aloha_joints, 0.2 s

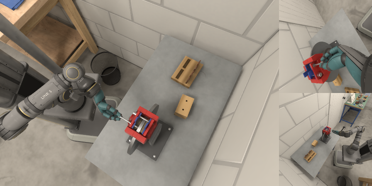R joints -74 -56 -41 128 -87 88 -130, 413 -122 265, 93 -37 -2, -16 -35 -92, 5, tips 13 31 105, 20 48 105, 6 49 106. Torso joints 360. Base. Camera 554 -234 846, -12 33 -94, 99 12 -9
[-1.299, -0.980, -0.709, 2.242, -1.521, 1.531, -2.265, 0.06, 0.013, 0.031, 0.105, 0.020, 0.048, 0.105, 0.006, 0.049, 0.106, 0.360, 0.000, 0.000, 0.000]

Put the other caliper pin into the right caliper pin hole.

[-1.300, -0.979, -0.714, 2.239, -1.525, 1.528, -2.266, 0.00, 0.013, 0.034, 0.104, 0.020, 0.046, 0.105, 0.006, 0.047, 0.104, 0.360, 0.000, 0.000, 0.000]
